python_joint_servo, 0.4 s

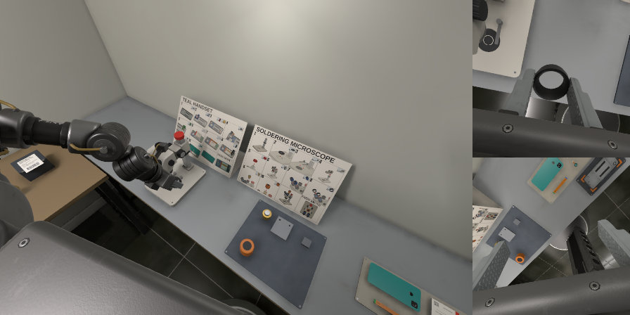R joints 159 52 -137 120 -83 38 -166, 390 -410 1369, 0 0 -100, -77 -64 0, 110. L joints 89 70 -119 129 -43 -34 -59, 428 376 1041, 41 -10 -91, -24 -97 0, 40. Torso joints 931. Base. Head 20 48. Camera 124 27 1626, 63 23 -74, 34 -94 0
right.servo_j([2.769, 0.899, -2.399, 2.103, -1.447, 0.661, -2.895])
right.gripper.move(0.110)
left.servo_j([1.549, 1.225, -2.078, 2.248, -0.758, -0.586, -1.034])
left.gripper.move(0.040)
torso.move(0.931)
base.move(0.000, 0.000, 0.000)
head.move(0.352, 0.839)

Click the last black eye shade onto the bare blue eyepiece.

right.servo_j([2.768, 0.899, -2.399, 2.102, -1.447, 0.660, -2.895])
left.servo_j([1.593, 1.620, -1.992, 2.250, -0.623, -0.406, -1.420])
left.gripper.move(0.001)
